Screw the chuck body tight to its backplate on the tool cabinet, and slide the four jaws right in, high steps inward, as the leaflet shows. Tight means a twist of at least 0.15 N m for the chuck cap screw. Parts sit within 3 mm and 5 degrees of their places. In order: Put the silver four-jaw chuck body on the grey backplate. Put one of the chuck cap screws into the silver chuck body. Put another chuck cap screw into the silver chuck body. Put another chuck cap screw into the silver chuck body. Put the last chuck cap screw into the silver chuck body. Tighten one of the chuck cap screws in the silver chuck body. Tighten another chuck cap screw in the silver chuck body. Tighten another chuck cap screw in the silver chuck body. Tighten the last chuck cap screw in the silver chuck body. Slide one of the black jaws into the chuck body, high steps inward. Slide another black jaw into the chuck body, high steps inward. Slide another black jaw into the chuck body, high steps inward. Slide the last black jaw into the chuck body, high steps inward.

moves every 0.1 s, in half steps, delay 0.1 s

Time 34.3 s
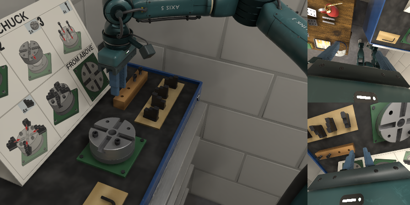C539 R486624411500600500472500404027e561565417 L457575274499600500539500592110e498530211

R519502568502394500500
R517502569502392502500
R517504571500394502500
R517508565500406500500
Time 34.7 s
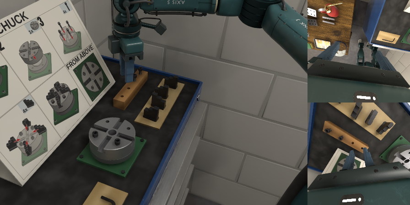C539 R490624426500600500549500413027e565567419 L457575274499600500539500592110e498530211

R516516559502422500500
R510526543502450500500
R507528527500480500500
R503518514500494500500
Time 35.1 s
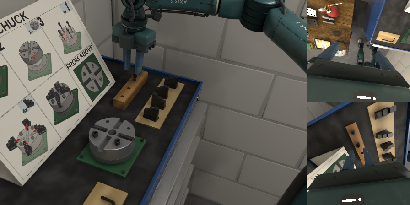C539 R494627438500600500588500452027e567570420 L457575274499600500539500592110e498530211

hold
R500500500
hold
R500502500
R502508500
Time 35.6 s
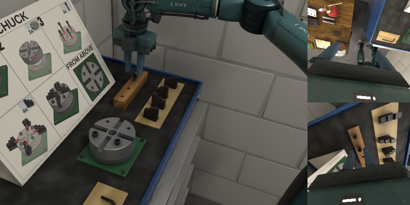C539 R494630440500600500589500455027e567571420 L457575274499600500539500592110e498530211

R504514498
R504516498
R502516500
hold
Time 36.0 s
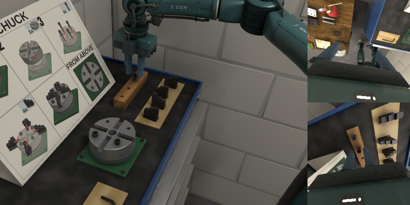C539 R495632439500600500589500455027e568572421 L457575274499600500539500592110e498530211

R500504500
hold
R500500500502500500473
hold
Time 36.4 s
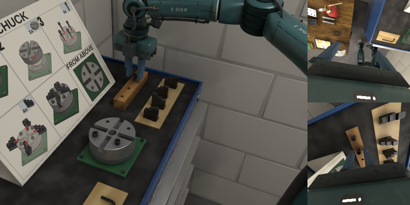C539 R495633439500600500589500455027e568573421 L457575274499600500539500592110e498530211

hold
hold
hold
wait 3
R500474500
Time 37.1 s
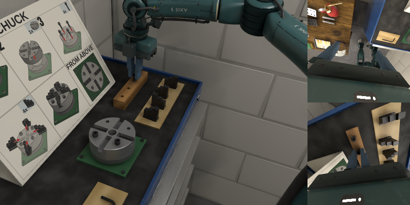C539 R495633439500600501589500455012e568572421 L457575274499600500539500592110e498530211

R500446498
R501424492500494500500
R500422484500482500500e502464496
R500444460500456500500e504470498
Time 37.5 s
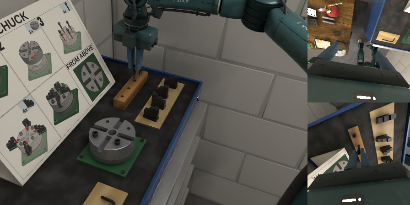C539 R495623439500600501590501456012e568569421 L457575274499600500539500592110e498530211

R499470434500430498500
R500490420500412498500
R499496412500402500500
R499500408500400500500
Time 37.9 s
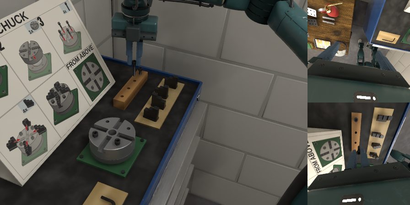C539 R494615426500600501600500501012e569565420 L457575274499600500539500592110e498530211

R499502408500400498500
R499502408500400498500e485494493
R499500410498400500500e483492492
R499500410498400500500
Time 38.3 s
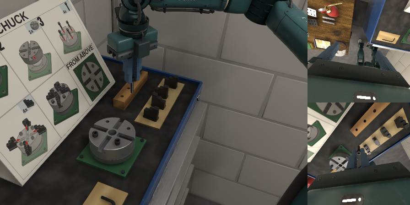C539 R494616407500600501572499569012e568565420 L457575274499600500539500592110e498529211

R497500410500402500500
R498500416500408498500
R499502426500418498500
R501508446500440500500
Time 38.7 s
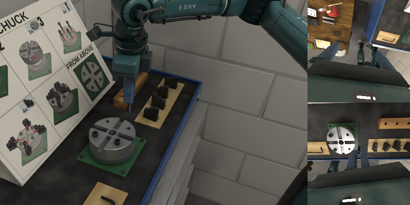C539 R493615388500600501509499600012e562564417 L457575274499600500539500592110e498530212

R501512466500462500500
R500510484498482500500
Re502494500
hold
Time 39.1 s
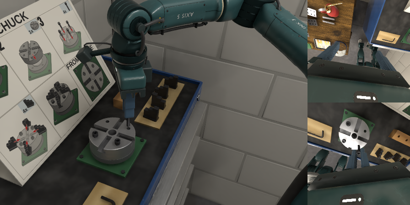C539 R493617379500600500477500597012e559565416 L457575274499600500539500592110e498530212

hold
R500502500
R502506500502500500500
R502508500
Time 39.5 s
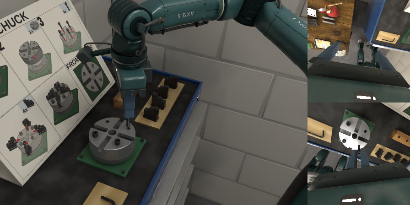C539 R493617379500600500477500597012e559564416 L457575274499600500539500592110e498530211

R500510500
R500512500
R500512500
R500508500
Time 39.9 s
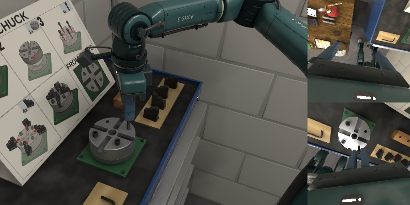C539 R493620379500600501476499597012e559565416 L457575274499600500539500592110e498530211

hold
hold
hold
R500510502
R500518502
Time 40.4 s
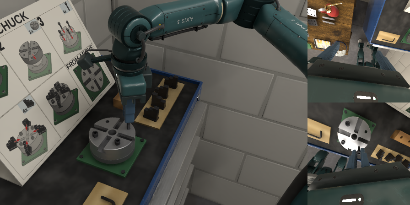C539 R493621379500600501476499597012e559566416 L457575274499600500539500592110e498530211

R500524500
R500524500
R500522500500502500500
R500518502500510500500
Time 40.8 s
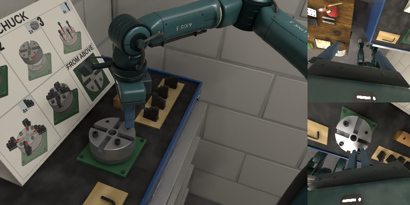C539 R493625379500600501476499597012e559568416 L457575274499600500539500592110e498530211

R500510500500546500500
R500504500500584500500
R500500500500604500500
R500502500500608500500e502490500
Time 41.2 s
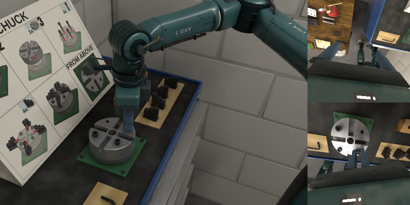C539 R493628379500600501509499600012e558569416 L457575274499600500539500592110e498530211

R500502500500608500500
R500502500500608500500
R500502500500610500500
R500502500500610502500
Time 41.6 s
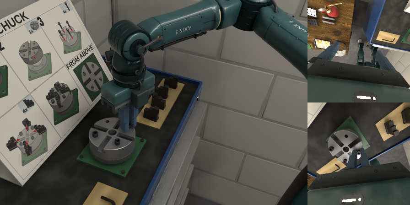C539 R493628379500600501578499563012e558567416 L457575274499600500539500592110e498529211

R500502500500608502500e500490498
R500502500500610500500
R500502500500608500500
R500502500500608500500
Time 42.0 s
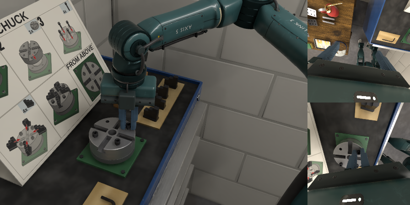C539 R493628379500600501599500487012e558566416 L457575274499600500539500592110e498529211

R500502500500608500500e500490498
R500502500500610502500
R500502500500608502500
R500502500500608500500
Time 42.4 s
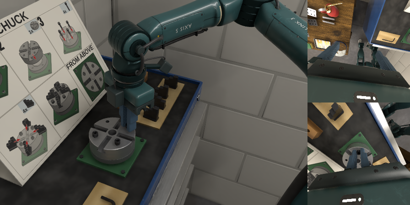C539 R493628379500600501559501419012e558564416 L457575274499600500539500592110e498529211

R500502500500610500500e498492496
R498502500500610500500
R498502500500608500500
R500502500500608502500e502486498
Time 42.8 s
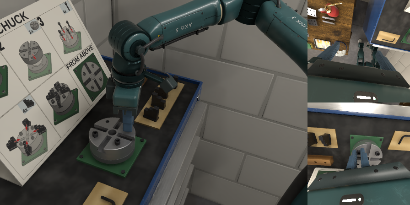C539 R493628379500600501482501402012e558563415 L457575274499600500539500592110e498530211

R500502500500610502500
R500502500500610500500
R500502500498608500500
R500502500498608500500
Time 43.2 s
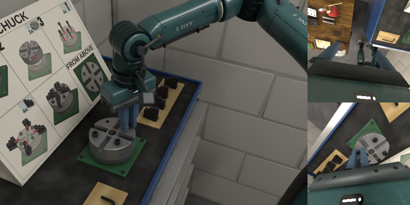C539 R493628379500600501417501445012e558561415 L457575274499600500539500592110e498529211

R500502500500610500500
R500502500500610500500e500488496
R500502500500608500500
R500502500500602500515
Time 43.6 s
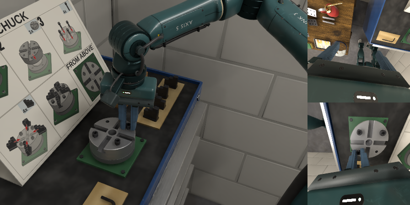C539 R493628379500600501402500522012e558559414 L457575274499600500539500592110e498530211

R500502500500564500510
R500502500500524500500
hold
hold
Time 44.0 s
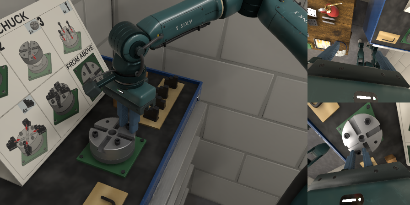C539 R493628379500600501424500565022e558558414 L457575274499600500539500592110e498530211

hold
R500480502500496500500
R501464508500486500500
R501470528500460500500e517490506
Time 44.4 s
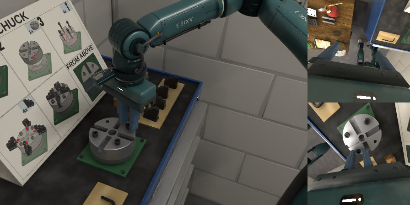C539 R493625380500600501423500563022e559557414 L457575274499600500539500592110e498530211

R503488546500434500505
R504498562500414500500
R503502570500402500500
R503502572500396500500
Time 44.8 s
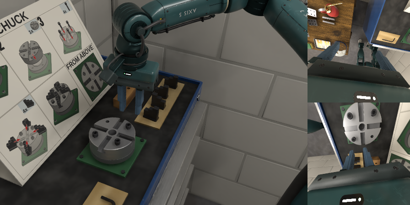C539 R494623390500600501401500517027e563558416 L457575274499600500539500592110e498529211

R505502572500394500500
R503500572500396500500e519512510
R503502574502394500500e517510508
R503502572502394500500e517512508
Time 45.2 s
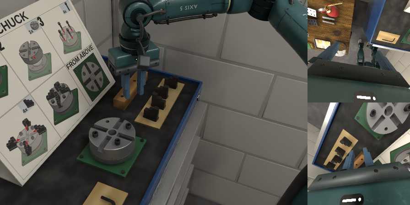C539 R495623406500600500418500443027e568562419 L457575274499600500539500592110e498530211

R503502572502396500500e513512507
R503500572500396500500e511510505
R503500572500394500500e511512505
R503502572500394502500e504508504
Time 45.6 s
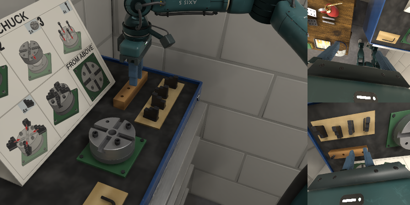C539 R496623421501600500481500402027e571564421 L457575274499600500539500592110e498530211

R505502572502394502500
R505502572502394500500
R503502572502396500500
R503510566500408500500
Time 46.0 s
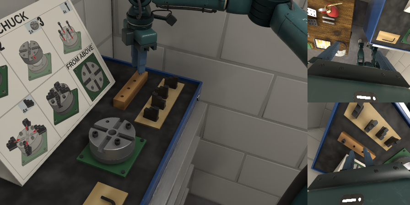C539 R498624437500600501555500417027e571567421 L457575274499600500539500592110e498530211

R502516560500424500500
R502524544502452500500
R501528528502478502500
R499518514
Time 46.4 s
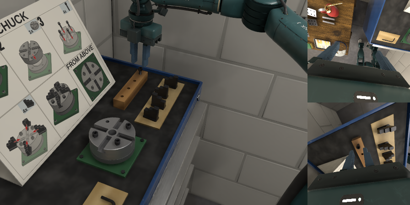C539 R498628448500600501587500451027e568570421 L457575274499600500539500592110e498530211

R500506504500500500500
hold
hold
R502508500
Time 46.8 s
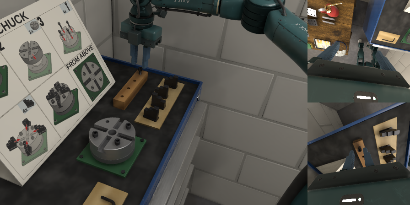C539 R498629449500600500588500452027e568571421 L457575274499600500539500592110e498530211

R504516500
R504518500
R502516500
hold
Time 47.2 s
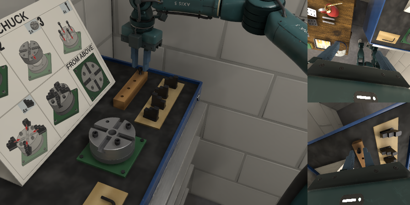C539 R499632449500600501588500452027e569572421 L457575274499600500539500592110e498530211

R500504500
hold
R500500500500500500473
hold
hold
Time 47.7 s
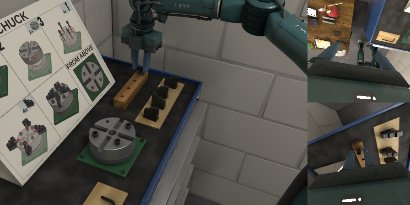C539 R499633449500600501588500452023e569572421 L457575274499600500539500592110e498530211

hold
hold
hold
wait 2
R500474500
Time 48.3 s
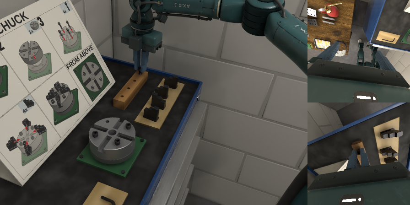C539 R499633449500600501588500452012e569572421 L457575274499600500539500592110e498530211

R500446498
R499426492500494500500
R496422480500482500500
R487442455500458500500
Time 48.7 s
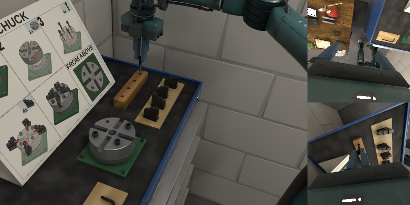C539 R499621448500600501589501455012e569569421 L457575274499600500539500592110e498530211

R481468430500434498500e497478494
R477488412500416498500
R474496404500408500500
R474502402500406500500
